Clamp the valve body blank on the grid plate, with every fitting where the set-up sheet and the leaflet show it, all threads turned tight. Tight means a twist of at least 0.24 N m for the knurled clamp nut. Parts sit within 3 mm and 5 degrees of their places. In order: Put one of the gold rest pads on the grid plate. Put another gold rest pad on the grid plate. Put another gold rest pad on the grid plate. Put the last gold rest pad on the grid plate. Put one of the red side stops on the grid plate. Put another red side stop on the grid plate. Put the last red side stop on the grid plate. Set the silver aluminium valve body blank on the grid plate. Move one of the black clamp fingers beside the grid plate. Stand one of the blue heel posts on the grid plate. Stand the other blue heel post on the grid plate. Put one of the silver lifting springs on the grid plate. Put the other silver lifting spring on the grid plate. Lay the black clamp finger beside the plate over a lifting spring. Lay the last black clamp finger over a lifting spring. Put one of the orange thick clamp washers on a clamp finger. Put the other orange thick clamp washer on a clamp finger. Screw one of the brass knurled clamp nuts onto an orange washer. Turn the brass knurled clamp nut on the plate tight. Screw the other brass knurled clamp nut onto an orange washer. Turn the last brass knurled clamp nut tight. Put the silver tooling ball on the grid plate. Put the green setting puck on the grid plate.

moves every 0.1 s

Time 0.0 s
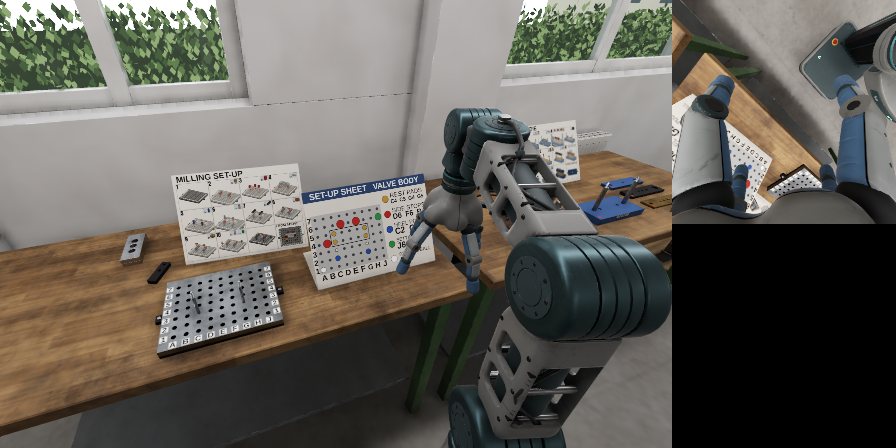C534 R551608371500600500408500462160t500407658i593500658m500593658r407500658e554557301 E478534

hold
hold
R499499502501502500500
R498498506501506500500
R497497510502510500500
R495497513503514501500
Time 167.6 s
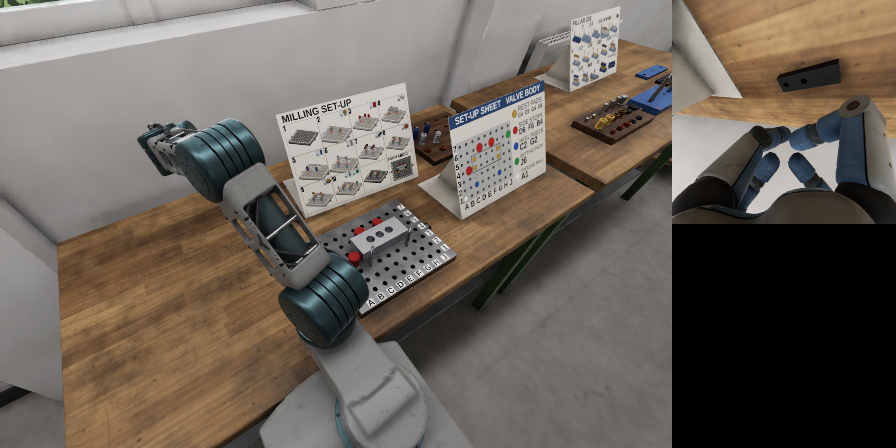C548 R423651424514583554409490539002t500500658i521500624m500521624r479500625e455572339 E469549

Rt500456510i543500531m500528529r457500531
Rt500434507i576500526m500555533r421500525
Rt500432497i583500505m500563520r412500501
Rt500449490i560500488r441500488
Rt500472491i529500486m500525498r471500485
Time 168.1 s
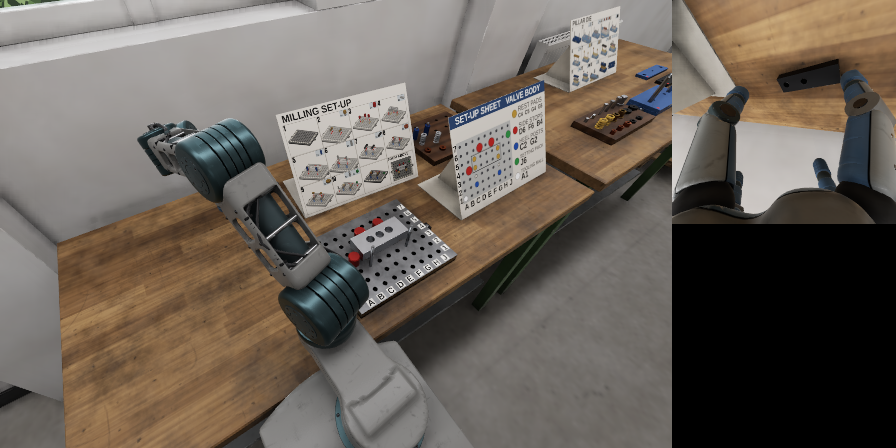C548 R423651424514583554409490539146t500418662i608500650m500584659r389500648e455572339 E469549

Ri514500490r489500491
Ri509500492r492500494
Rt500505500m500494500
R500498500t500512500m500488500
R500495500499500500500t500511500m500489500
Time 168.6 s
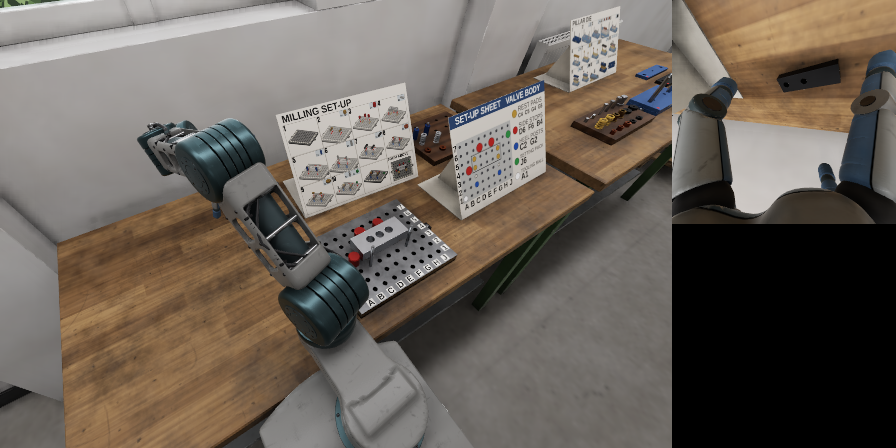C548 R423651424514583554409490539155t500413658i624500638m500587658r376500638e455572339 E469549

R500494500499501501500t500510499m500489499
R500495500498502501500t500511500m500489500
R501497499497502501500t500511500m500489500
R500499498497502502500t500512500m500488500
R501501498497502503500t500511500m500489500
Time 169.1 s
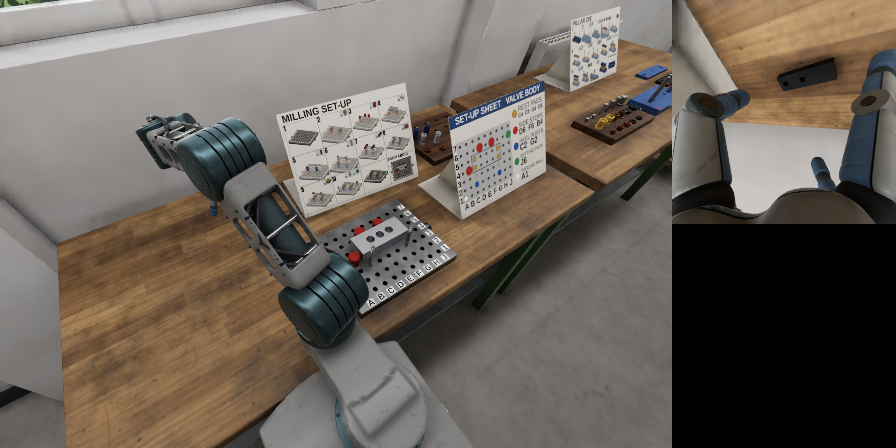C548 R423649423513585550410489542120t500431658i624500638m500570658r376500638e455572339 E469549

R501502498496503503500t500511500m500489500
R501503498494504503500t500512500m500489500
R500503498494504504500t500512500m500489500
R500505497493504504500t500512500m500488500
R501505497493505504500t500512500m500488500
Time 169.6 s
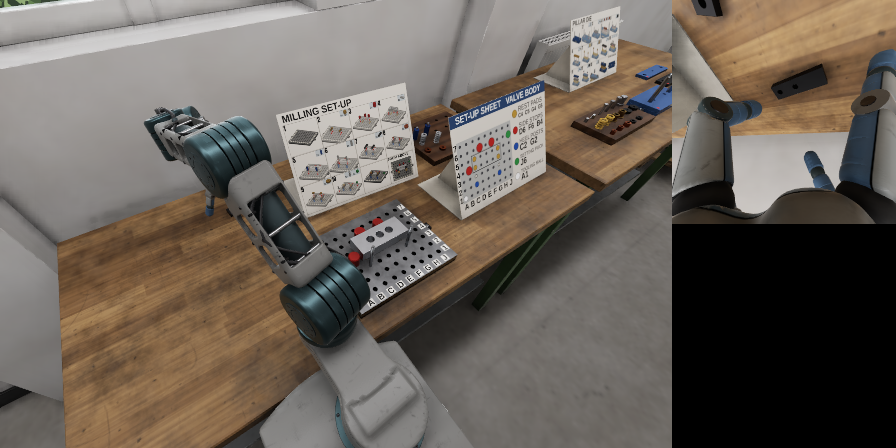C548 R423650422511591541414488549085t500450658i624500638m500554658r376500638e457573342 E469549

R501505497493505504500t500513500m500488500
R500505497493505504500t500513500m500487500
R501505496492505504500t500512500m500487500
R500505496492505504500t500506500m500487500
R501505497493506504500t500504500m500494500
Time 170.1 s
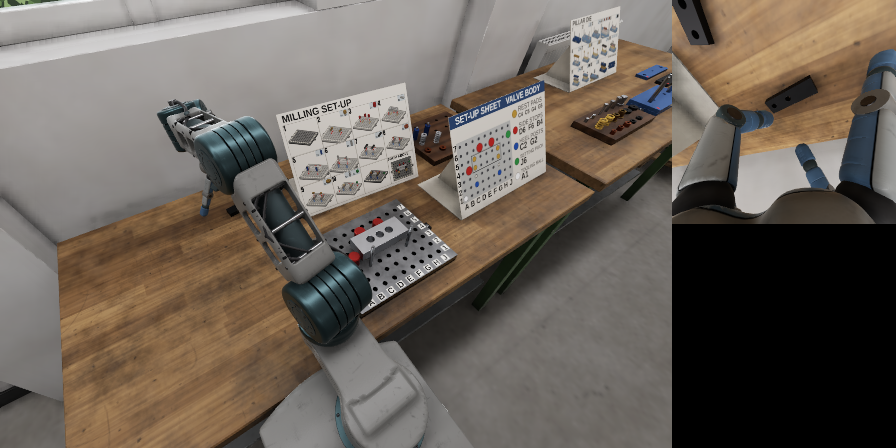C548 R423653419508596527420490559047t500469658i624500638m500535658r376500638e459575346 E469549

R501505497493506504500t500502499m500498499
R501506497492505504500t500505498i499500501m500494498r501500501
R500505497492505503500t500501500i500500499m500497500r500500499
R500505498493505503500i500500499r500500499
R500505497494504503500i501500499r499500499
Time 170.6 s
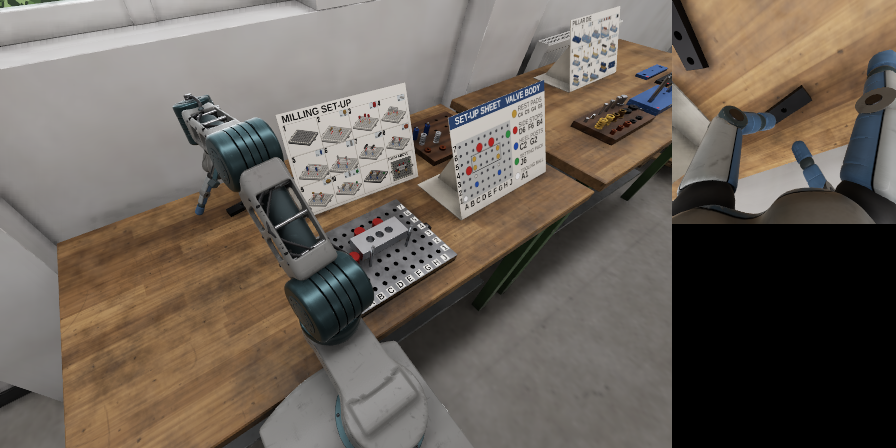C548 R423656417504599514427494568039t500471657i624500638m500529657r376500638e460578351 E469549

R501504498494504502500
R501504498494504502500
R501504498495503502500
R501504498496503502500
R501505498496503501500
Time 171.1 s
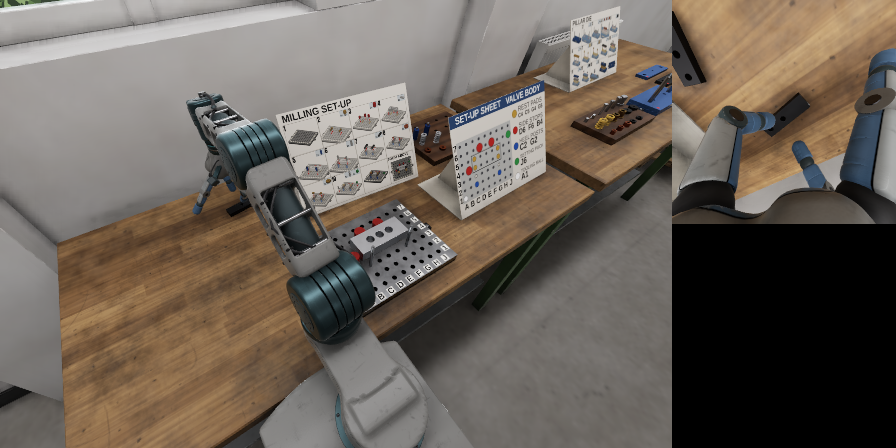C548 R423659416501600504432498573040t500471658i625500637m500529658r375500637e462580354 E469549

R500507499497502501500
R500508500498501501500
R500509499498501501500
R500509499
R500507500
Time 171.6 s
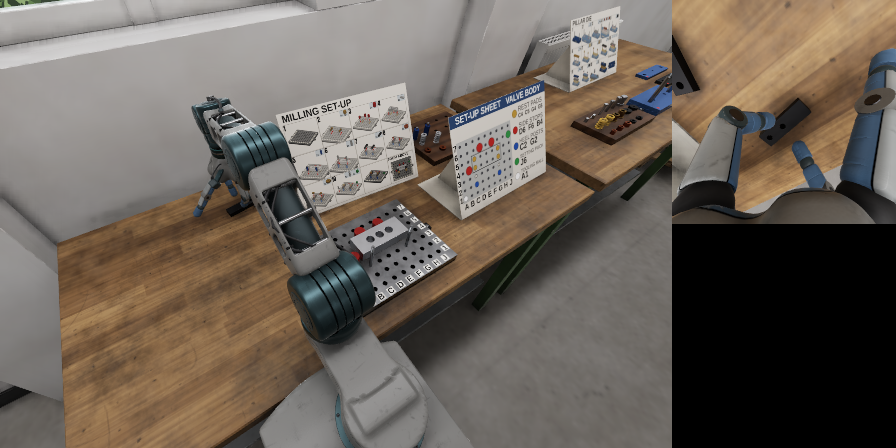C548 R423663415500600500434500575040t500471658i625500637m500529658r375500637e463583357 E469549

R500504500
R500503500
R500502500
R500502500
hold
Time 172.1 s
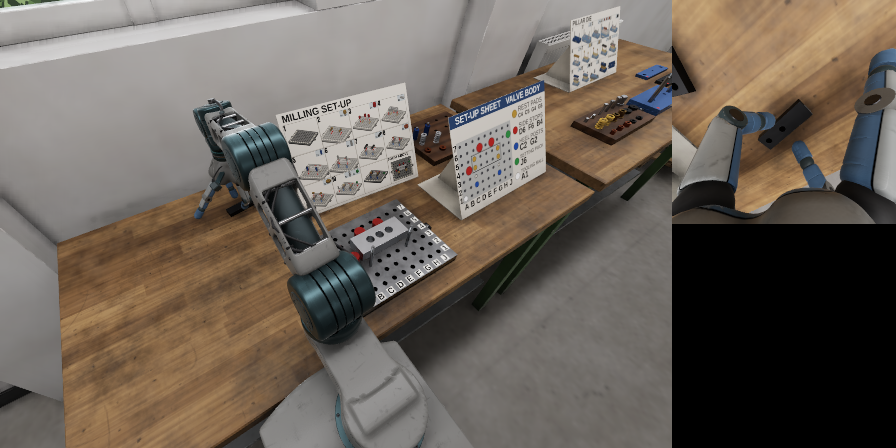C548 R423665415500600500434500575040t500471658i625500637m500529658r375500637e463583357 E469549

hold
hold
R500504500
R500508500
R501509501
R501509501500501500500
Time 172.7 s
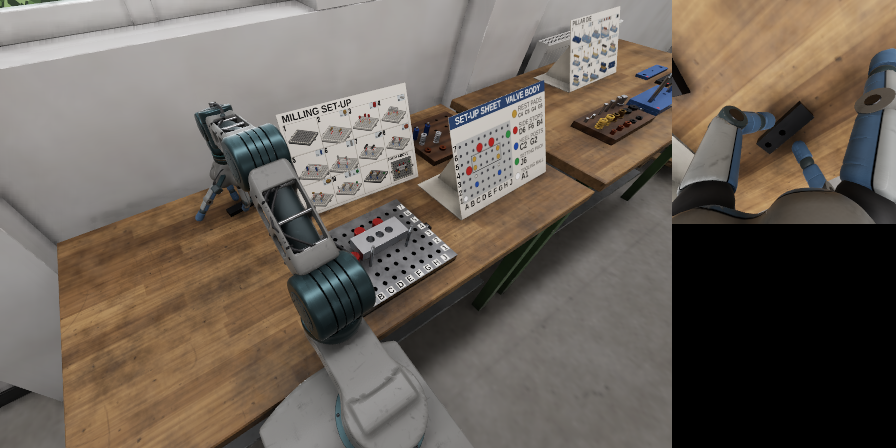C548 R423668415500600500434500575040t500471658i625500637m500529658r375500637e462584357 E469549

R500507500
R500506500
R500503500
hold
hold
Rt500505500m500495500
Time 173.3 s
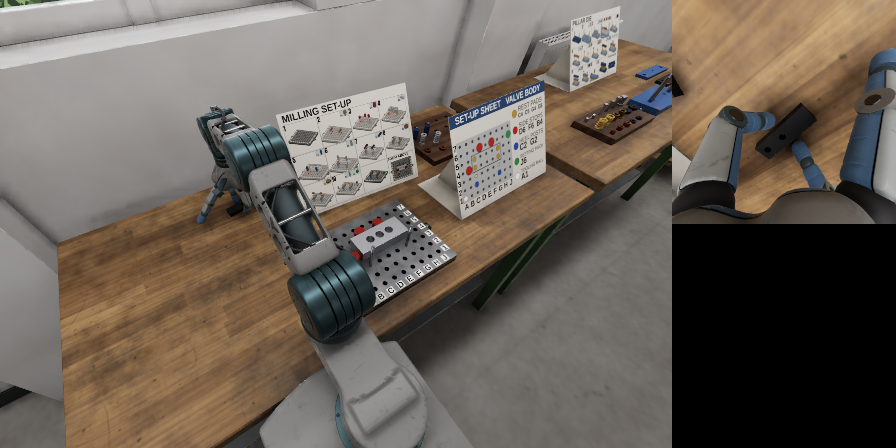C548 R424670416500600500435500576039t500471658i625500637m500529658r375500637e462585358 E469549

hold
Rt500506500m500494500
Rt500506500m500494500
Rt500505500m500495500
Rt500500499m500494500
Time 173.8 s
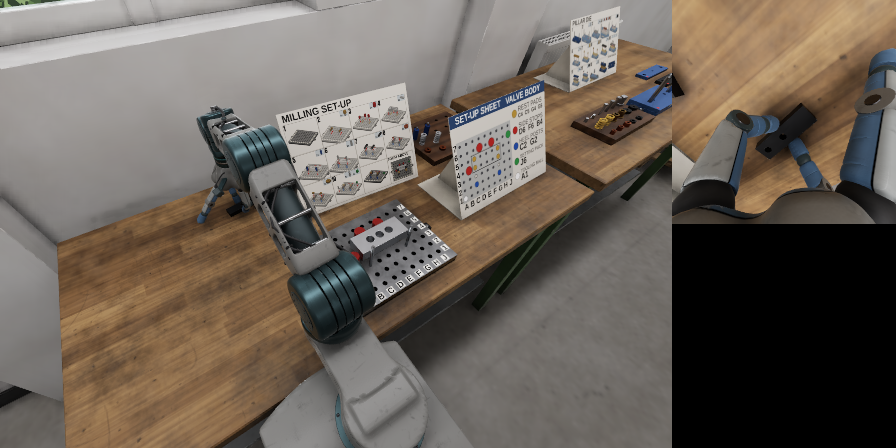C548 R424670416500600500435500576025t500478658i625500637m500522658r375500637e462585358 E469549

Rt500504498i499500501m500494497r501500501
Rt500511495i494500505m500486493r506500505
Rt500516492i493500506m500479488r507500506
Rt500516492i493500506m500478488r507500506
Ri493500505r507500505
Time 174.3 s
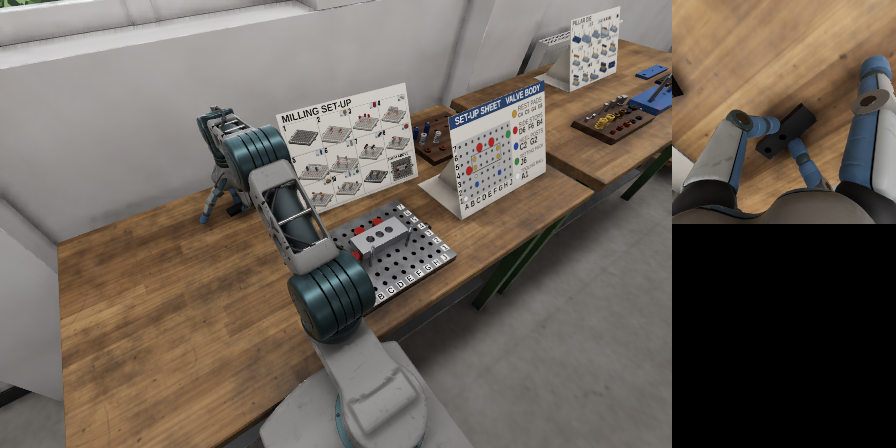C548 R424670416500600500435500576022t500479657i617500644m500520657r383500644e462585358 E469549

Ri493500505m500478488r507500505
Ri493500505r507500505
Ri493500505r507500505
Ri493500505r507500505
R500497500i493500504r507500504
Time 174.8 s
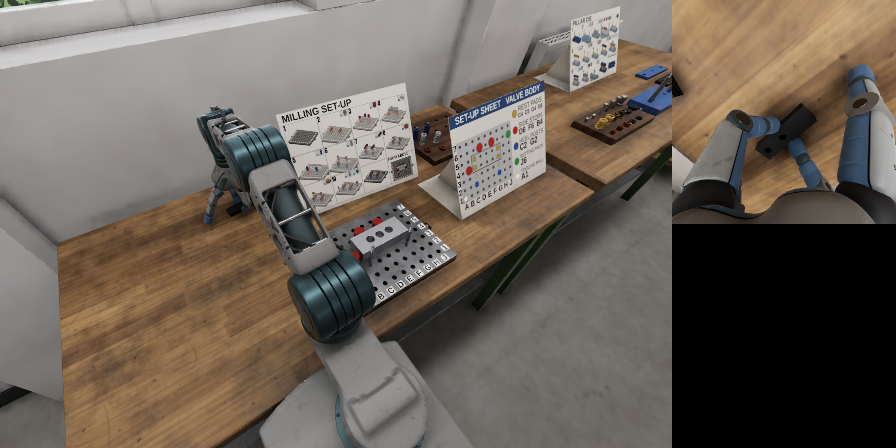C548 R424670416500600500435500576022t500479657i608500650m500520657r392500650e462585358 E469549

R500491500i493500504r507500504
R501486498500499500500
R503487494501498500500t500515493i495500503r505500503
R506488488501496499500
R510487479502493499500
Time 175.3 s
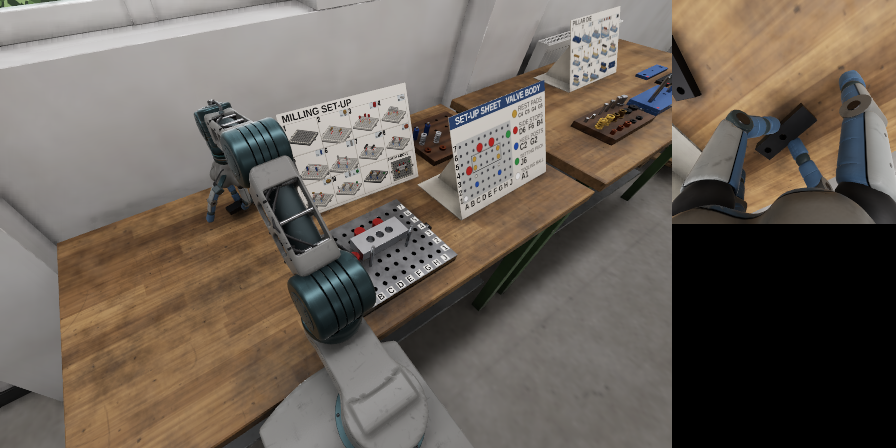C548 R425664412501600501431500573022t500480657i599500655m500521657r401500655e464580355 E469549

R515486470503491498500
R521485461503488498500e521463469
R525488456502487499500
R529492455500487500500i501500499m500477487r499500499
R530496454498487501500
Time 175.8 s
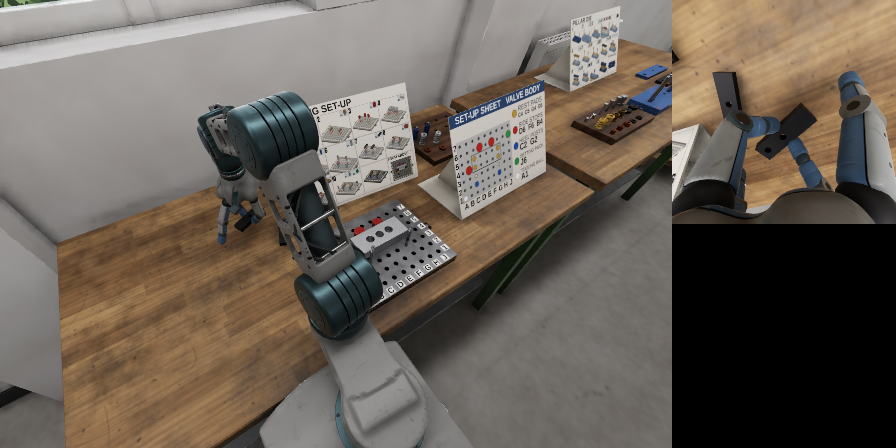C548 R436659393501600506418497558022t500480657i599500656m500520657r401500656e475561338 E469549

R531498454497487501500
R532499456496488500500i498500501r502500501
R532500459495489499500
R531502463496490499500
R530505469497492499500
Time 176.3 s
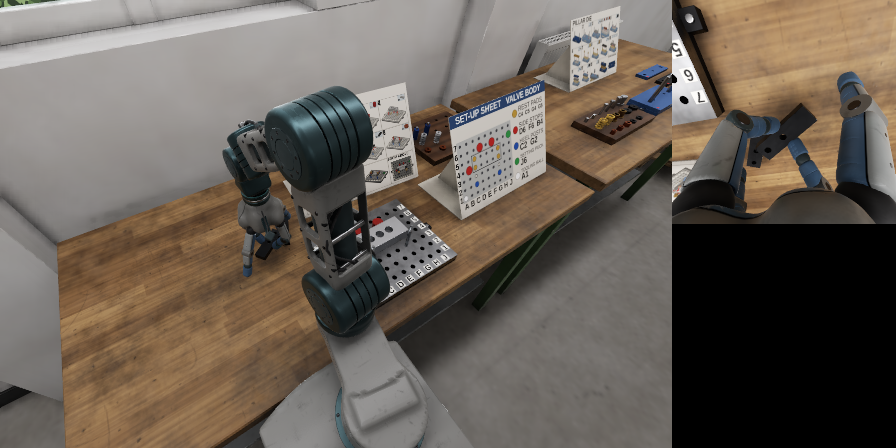C548 R454660369499600501407499537022t500480657i598500656m500520657r402500656e491553324 E469549

R525507475498494499500
R520507482499495499500
R514507487
R509507492499498499500
R505507497
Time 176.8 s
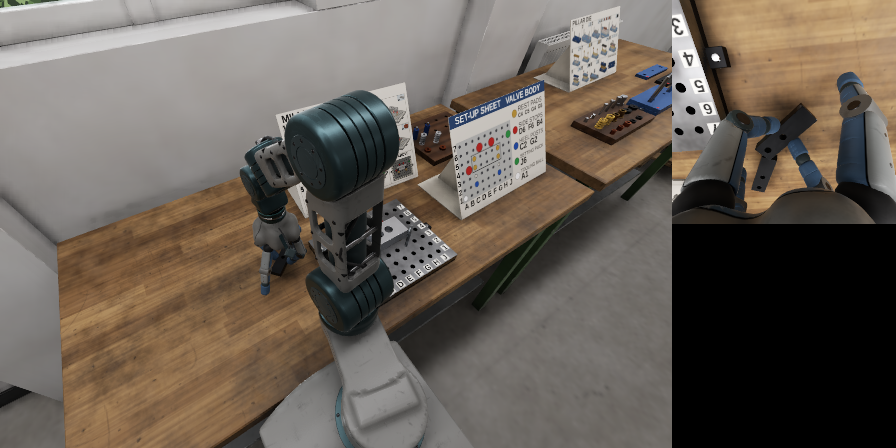C548 R463664361500600500405500530022t500480657i597500656m500520657r403500656e498552319 E469549

R502508499
R500507500
hold
R500500500
hold
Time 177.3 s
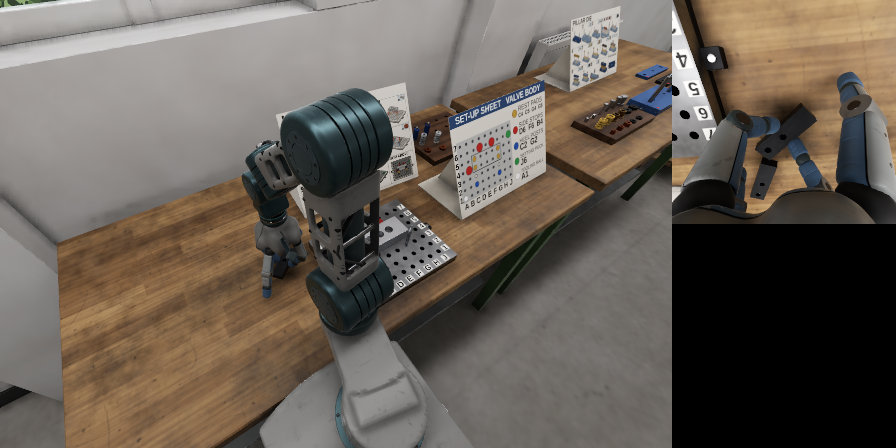C548 R463667361501600500405501531022t500480657i597500656m500520657r403500656e496552321 E469549

hold
hold
R500500500500501500500
R499502500
R499504500
R500504500
